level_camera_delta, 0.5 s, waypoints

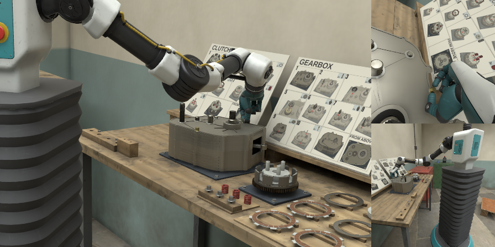R 204 419 1786, 0 100 0, -4 0 100, 5, tips 17 32 106, 18 62 108, 6 43 73, -10 41 65, -21 38 58. Base. Camera 534, 1 23 97, 100 -3 0

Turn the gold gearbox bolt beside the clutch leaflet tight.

R500500500500497501495t500505500i500494500m500500500r500500502l500501501 B500500500
